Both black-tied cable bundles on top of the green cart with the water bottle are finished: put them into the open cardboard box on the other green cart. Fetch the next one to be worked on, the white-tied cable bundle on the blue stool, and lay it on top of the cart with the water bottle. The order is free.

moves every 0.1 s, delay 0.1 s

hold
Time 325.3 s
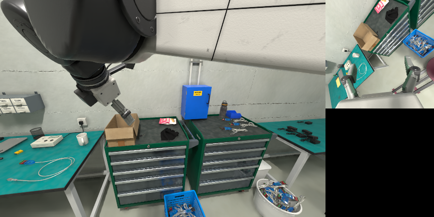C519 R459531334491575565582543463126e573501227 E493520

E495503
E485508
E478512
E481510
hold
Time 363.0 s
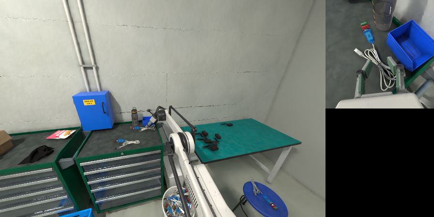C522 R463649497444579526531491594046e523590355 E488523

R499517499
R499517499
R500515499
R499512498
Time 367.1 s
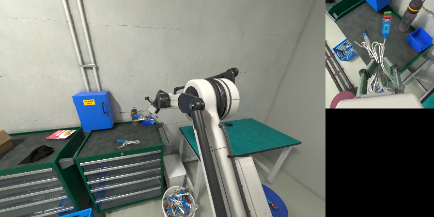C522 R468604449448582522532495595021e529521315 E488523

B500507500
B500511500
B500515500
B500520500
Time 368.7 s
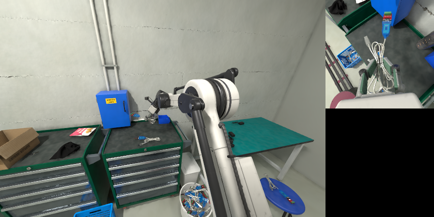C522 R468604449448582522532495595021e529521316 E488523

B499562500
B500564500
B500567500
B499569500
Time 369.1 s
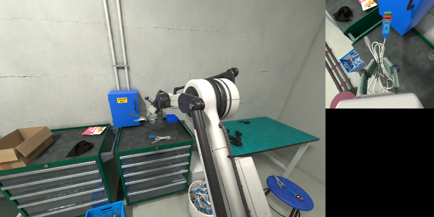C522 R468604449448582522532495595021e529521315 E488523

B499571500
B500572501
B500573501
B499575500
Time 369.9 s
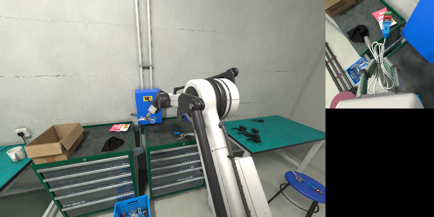C522 R468604449448582522532495595021e529521315 E488523

B500579501
B499579501
B499579500
B500578500
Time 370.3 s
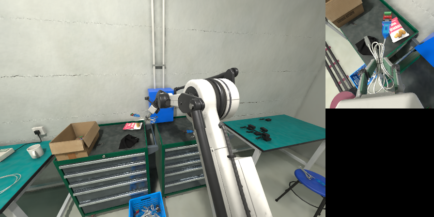C522 R468604449448582522532495595021e529521315 E488523

B500578500
B500577500
B500577500
B499576500
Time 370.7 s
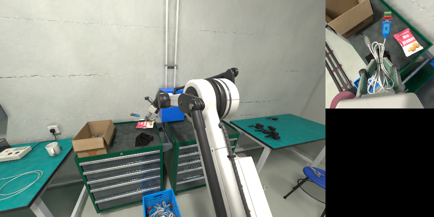C522 R468604449448582522532495595021e529521316 E488523

B499574500
B500573501
B500571501
B500570500
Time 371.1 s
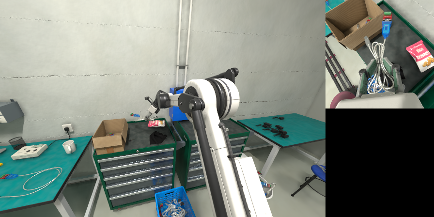C522 R468604449448582522532495595021e529521315 E488523

B500567500
B500565500
B500563500
B500561500
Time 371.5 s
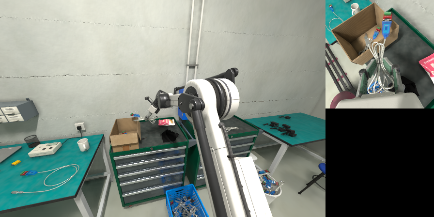C522 R468604449448582522532495595021e530521315 E488523

B500558500
B500555500
B500552500
B500549501
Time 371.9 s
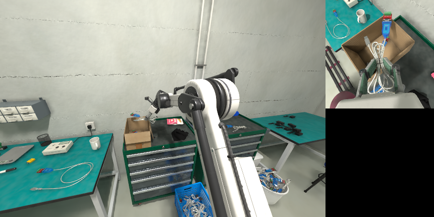C522 R468604449448582522532495595021e530521315 E488523

B500546501
B500542500
B500539500
B500535500
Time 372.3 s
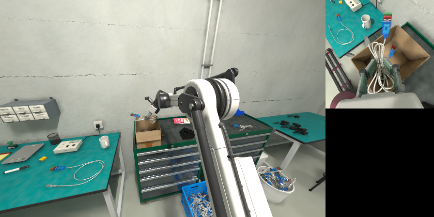C522 R468604449448582522532495595021e530521315 E488523

B500532500
B500528500
B500525500
B500521500
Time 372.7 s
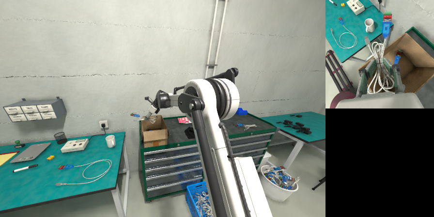C522 R468604449448582522532495595021e530521315 E488523

B500517500
B500513500
B500509500
B500505500
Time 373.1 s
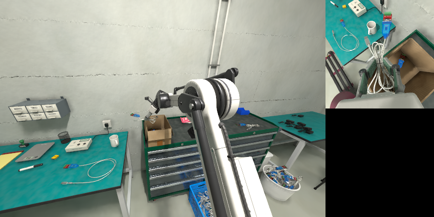C522 R468604449448582522532495595021e530521315 E488523

hold
hold
R510499500501502500500
R520499500502505499500
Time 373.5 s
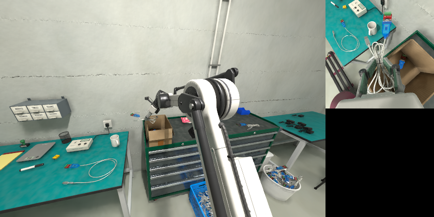C522 R468604449448582522532495595021e529521315 E488523

R533498500502508497500
R541498500502509496500
R549498502502511493500
R555499503501512491500
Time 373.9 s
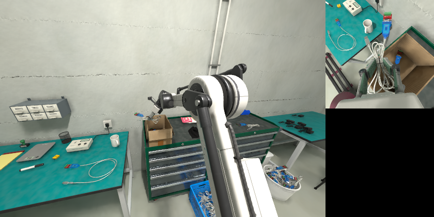C522 R477604449451583527538492592021e532518312 E488523

R554503506498511487500
R548510510495509483500
R532521513491506481500
R514531514489504481500
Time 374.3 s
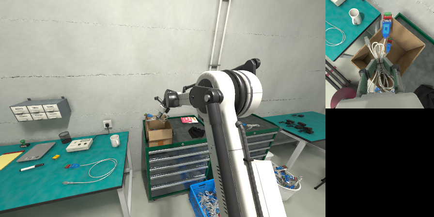C522 R494604451466589531548488587021e535516310 E488523

R499539512490502484500
R490542510492501488500
R488541506494501493500
R489538503496501496500
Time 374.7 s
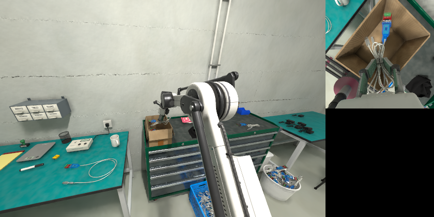C522 R497616455484596522549489587021e531524320 E488523

R491534501
R494529499500501499500
R496523499
R498518499
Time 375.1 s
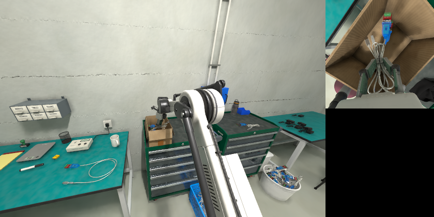C522 R493628455488598518549490586021e528530325 E488523

R499511500
hold
R500501500
hold
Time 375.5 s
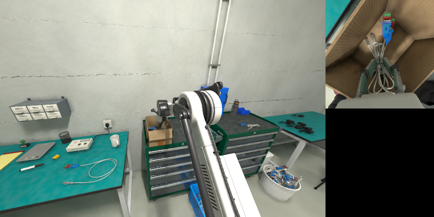C522 R493632455488597519550489586021e528531327 E488523

hold
R500500500500500500525
hold
hold
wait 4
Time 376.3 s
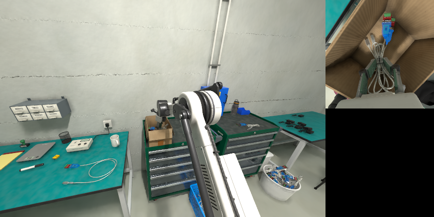C522 R493632455488598519550490586024e527531327 E488523

hold
hold
hold
R500495500500501501500
R499486501500501502500
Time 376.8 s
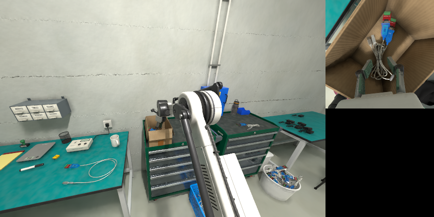C522 R493632455488597519550489586046e528531327 E488523

R496474504501502505500
R492464510503504508500
R488461515504507512500
R485463519505509515500
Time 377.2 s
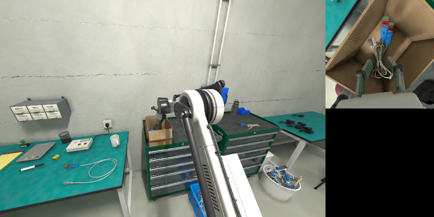C522 R492626456484597520552491585046e528530325 E488523

R484469520505509516500
R485475519505508515500
R487481516504507513500
R489485513503506511500
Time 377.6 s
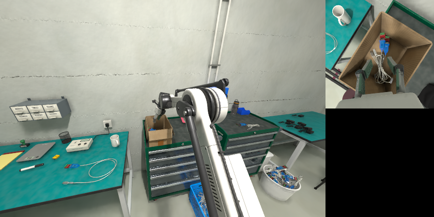C522 R487615463471592527561496579046e530528324 E488523

R492490509502504508500
R496494505
hold
hold
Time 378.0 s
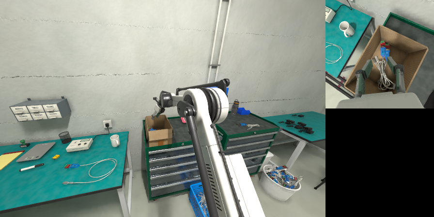C522 R484611466464588531566500576046e531529325 E488523

hold
hold
B500497499
B500491496
B500484492
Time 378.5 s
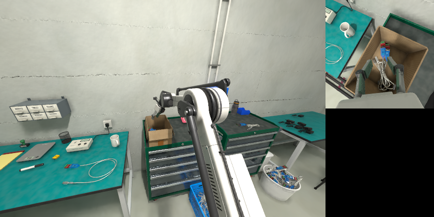C522 R484610466463588532566500575046e531528325 E488523

B500478489
B500472487
B500465484
B501459481
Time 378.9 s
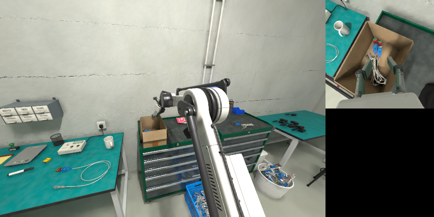C522 R484610466463588532566500575046e531528325 E488523

B502453478
B503448476
R500499500 B504444474
B506440472
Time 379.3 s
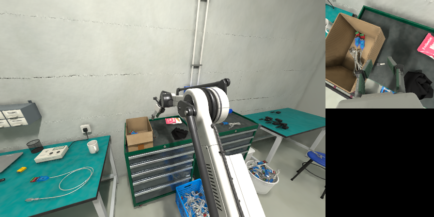C522 R484610466463588532566500575046e531528325 E488523

B508436470
B509432469
R501500500 B510430468
B513428467
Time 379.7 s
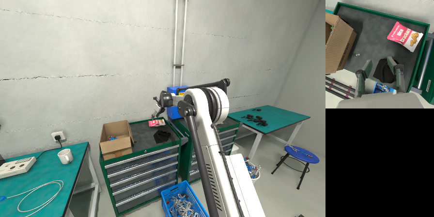C522 R484610466463588531566500575046e531528324 E488523

B515427466
B517427466
B519427466
B520428466
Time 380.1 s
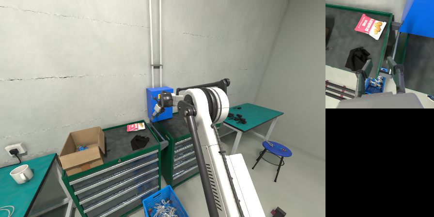C522 R484610466463587531566500576046e531529325 E488523

B522429466
B524432467
B524435468
B524439469
